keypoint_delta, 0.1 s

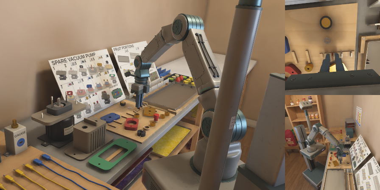R 28 525 1240, 0 100 0, 49 0 87, 14. Base. Camera 563, 3 35 93, 100 -9 0

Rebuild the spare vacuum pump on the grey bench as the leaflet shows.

R500500499508500512494500488 B500500500
